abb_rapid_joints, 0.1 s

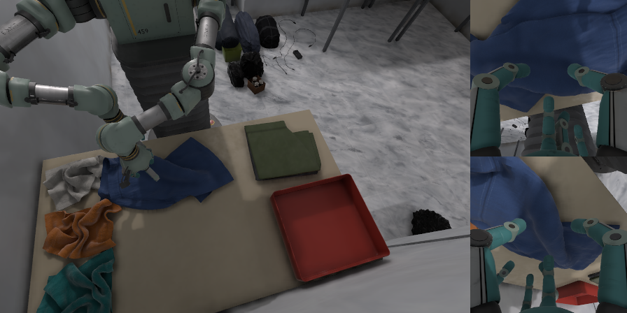R joints 98 43 -124 132 -135 68 161, 396 -170 118, 17 13 -98, -12 99 11, 69, tips 0 -43 146, 37 21 146, -37 21 146. L joints 78 -15 -90 54 -137 108 -49, 506 -147 120, 0 6 -100, 10 -99 -6, 60, tips 0 38 147, 32 -19 147, -33 -19 147. Torso joints 408. Base. Camera 885 30 897, -41 16 -90, 28 96 5
T_ROB_R: MoveAbsJ [98.3,42.9,-124.0,131.6,-135.4,68.3,160.7], vmax, fine, tool0;
T_ROB_R: g_MoveTo 69.3;
T_ROB_R: Set_thumb [0.0,-42.9,146.4];
T_ROB_R: Set_index [36.7,21.4,146.1];
T_ROB_R: Set_middle [-36.6,21.3,146.1];
T_ROB_L: MoveAbsJ [78.5,-15.3,-89.9,54.4,-137.1,108.2,-48.7], vmax, fine, tool0;
T_ROB_L: g_MoveTo 59.6;
T_ROB_L: Set_thumb [0.0,38.0,146.9];
T_ROB_L: Set_index [32.5,-18.7,146.9];
T_ROB_L: Set_middle [-33.0,-18.7,146.7];
Set_torso [407.7];
Set_base [0.0,0.0,0.0];

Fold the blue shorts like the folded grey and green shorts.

T_ROB_R: MoveAbsJ [99.2,43.8,-122.3,130.9,-130.5,70.7,150.3], vmax, fine, tool0;
T_ROB_R: g_MoveTo 69.4;
T_ROB_R: Set_thumb [0.0,-43.2,146.4];
T_ROB_R: Set_index [37.0,21.7,146.1];
T_ROB_R: Set_middle [-37.0,21.4,146.2];
T_ROB_L: MoveAbsJ [78.9,-10.4,-88.0,63.6,-138.0,110.3,-40.4], vmax, fine, tool0;
T_ROB_L: g_MoveTo 59.8;
T_ROB_L: Set_thumb [0.0,38.1,146.9];
T_ROB_L: Set_index [32.6,-18.9,146.9];
T_ROB_L: Set_middle [-33.3,-18.5,146.7];
